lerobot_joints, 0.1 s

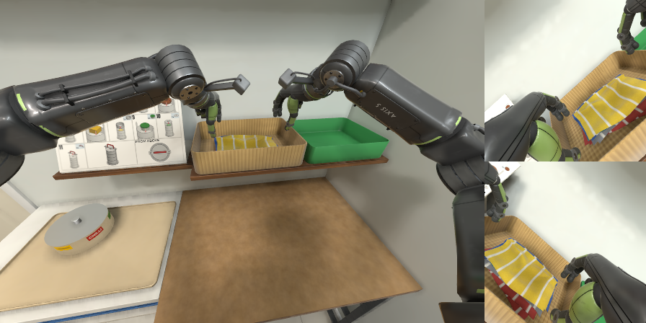R joints 105 49 -72 97 -111 76 -140, 584 -214 1268, 30 5 -95, 94 14 30, 53, tips 15 13 124, 24 81 125, 7 81 125, -10 40 66, -22 40 59. L joints 115 20 -87 88 66 -74 63, 584 -1 1260, 29 -5 -95, -94 17 -30, 54, tips 15 -12 124, 24 -82 125, 6 -82 125, -10 -40 66, -21 -39 59. Torso joints 463. Base. Head -9 34. Camera 113 -15 1450, 81 -12 -57, -15 -99 0
{"right_j1.pos": 104.9, "right_j2.pos": 48.8, "right_j3.pos": -71.8, "right_j4.pos": 96.5, "right_j5.pos": -111.5, "right_j6.pos": 75.6, "right_j7.pos": -140.3, "right_grip.pos": 55, "right_thumb_x.pos": 14.5, "right_thumb_y.pos": 12.9, "right_thumb_z.pos": 124.2, "right_index_x.pos": 23.7, "right_index_y.pos": 80.9, "right_index_z.pos": 125.1, "right_middle_x.pos": 6.7, "right_middle_y.pos": 81.2, "right_middle_z.pos": 125.0, "right_ring_x.pos": -9.8, "right_ring_y.pos": 40.1, "right_ring_z.pos": 66.1, "right_little_x.pos": -21.5, "right_little_y.pos": 39.5, "right_little_z.pos": 59.3, "left_j1.pos": 114.9, "left_j2.pos": 19.6, "left_j3.pos": -87.1, "left_j4.pos": 87.6, "left_j5.pos": 65.7, "left_j6.pos": -74.3, "left_j7.pos": 62.5, "left_grip.pos": 57, "left_thumb_x.pos": 15.0, "left_thumb_y.pos": -12.2, "left_thumb_z.pos": 124.1, "left_index_x.pos": 23.5, "left_index_y.pos": -81.6, "left_index_z.pos": 125.2, "left_middle_x.pos": 6.4, "left_middle_y.pos": -81.7, "left_middle_z.pos": 124.9, "left_ring_x.pos": -9.7, "left_ring_y.pos": -40.1, "left_ring_z.pos": 65.6, "left_little_x.pos": -21.5, "left_little_y.pos": -39.3, "left_little_z.pos": 59.5, "t1.pos": 462.8, "forward.pos": 0.0, "left.pos": 0.0, "turn_left.pos": 0.0, "pan.pos": -8.6, "tilt.pos": 34.5}

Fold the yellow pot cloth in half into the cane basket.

{"right_j1.pos": 105.6, "right_j2.pos": 52.5, "right_j3.pos": -70.9, "right_j4.pos": 103.9, "right_j5.pos": -110.6, "right_j6.pos": 78.5, "right_j7.pos": -136.5, "right_grip.pos": 67, "right_thumb_x.pos": 15.0, "right_thumb_y.pos": 5.4, "right_thumb_z.pos": 124.2, "right_index_x.pos": 23.7, "right_index_y.pos": 88.1, "right_index_z.pos": 125.1, "right_middle_x.pos": 6.7, "right_middle_y.pos": 87.9, "right_middle_z.pos": 125.0, "right_ring_x.pos": -9.9, "right_ring_y.pos": 40.2, "right_ring_z.pos": 65.6, "right_little_x.pos": -21.3, "right_little_y.pos": 39.4, "right_little_z.pos": 58.7, "left_j1.pos": 117.0, "left_j2.pos": 22.7, "left_j3.pos": -87.3, "left_j4.pos": 95.5, "left_j5.pos": 67.2, "left_j6.pos": -77.4, "left_j7.pos": 67.0, "left_grip.pos": 68, "left_thumb_x.pos": 15.0, "left_thumb_y.pos": -5.5, "left_thumb_z.pos": 124.1, "left_index_x.pos": 23.5, "left_index_y.pos": -88.3, "left_index_z.pos": 125.2, "left_middle_x.pos": 6.4, "left_middle_y.pos": -88.4, "left_middle_z.pos": 124.9, "left_ring_x.pos": -9.7, "left_ring_y.pos": -40.1, "left_ring_z.pos": 65.7, "left_little_x.pos": -21.2, "left_little_y.pos": -39.3, "left_little_z.pos": 59.4, "t1.pos": 462.7, "forward.pos": 0.0, "left.pos": 0.0, "turn_left.pos": 0.0, "pan.pos": -8.6, "tilt.pos": 34.5}
